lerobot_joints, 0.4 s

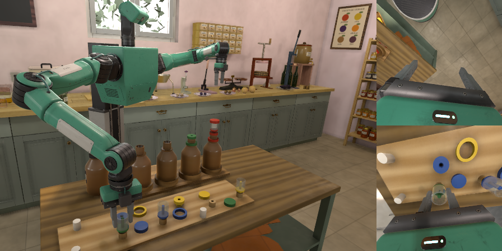R joints 65 78 -89 80 -91 66 -143, 505 -641 71, 0 0 -100, 56 83 0, 36. L joints 115 74 -100 119 103 -99 45, 462 383 381, 0 0 -100, 0 100 0, 110. Torso joints 674. Base. Camera 929 -1141 578, -38 87 -30, 91 41 4
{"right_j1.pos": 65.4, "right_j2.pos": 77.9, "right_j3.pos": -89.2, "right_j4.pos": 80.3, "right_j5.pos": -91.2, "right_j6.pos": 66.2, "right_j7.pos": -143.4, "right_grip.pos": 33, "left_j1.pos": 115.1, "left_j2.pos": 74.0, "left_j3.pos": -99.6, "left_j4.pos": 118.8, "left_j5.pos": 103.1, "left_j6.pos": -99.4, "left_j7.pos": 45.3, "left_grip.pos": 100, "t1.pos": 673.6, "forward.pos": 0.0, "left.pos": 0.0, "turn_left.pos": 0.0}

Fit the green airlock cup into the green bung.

{"right_j1.pos": 65.5, "right_j2.pos": 78.1, "right_j3.pos": -89.1, "right_j4.pos": 80.7, "right_j5.pos": -91.4, "right_j6.pos": 66.4, "right_j7.pos": -143.2, "right_grip.pos": 0, "left_j1.pos": 115.1, "left_j2.pos": 74.0, "left_j3.pos": -99.6, "left_j4.pos": 118.8, "left_j5.pos": 103.1, "left_j6.pos": -99.4, "left_j7.pos": 45.3, "left_grip.pos": 100, "t1.pos": 673.6, "forward.pos": 0.0, "left.pos": 0.0, "turn_left.pos": 0.0}
